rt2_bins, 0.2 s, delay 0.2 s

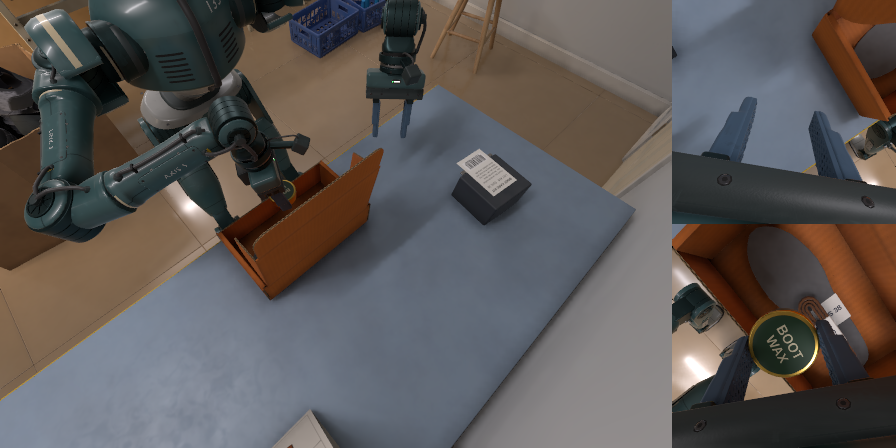R 447 -52 905, 8 19 -98, 91 -41 0, 57. L 496 208 938, 30 -29 -91, -70 -71 -1, 49. Base. Camera 815 -220 1476, -36 31 -88, 66 75 -1

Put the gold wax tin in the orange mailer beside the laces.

0 130 136 128 128 128 131 130 128 128 128 128 128 128 142 128 128 128
